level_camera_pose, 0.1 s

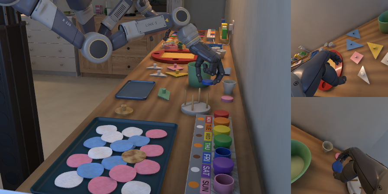R 221 318 1036, 0 100 1, 92 0 -38, 35, tips 15 20 124, 24 71 125, 6 71 125, -10 40 62, -21 39 57. L 60 242 1480, 0 100 0, -99 0 -13, 49, tips 15 -15 124, 24 -79 125, 6 -79 125, -10 -40 66, -21 -39 60. Base. Camera 384, 0 35 94, 100 1 0
R555579509500600501592500462035t500500500i500500500m500500500r500500500l500500500 L515560620500600500401500487049t500500500i500500500m500500500r500500500l500500500 B500500500

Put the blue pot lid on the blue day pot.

R554574497500600500592500462020t501512498i499494499m500494498r500500497l500500498 Lr500500499l499500499
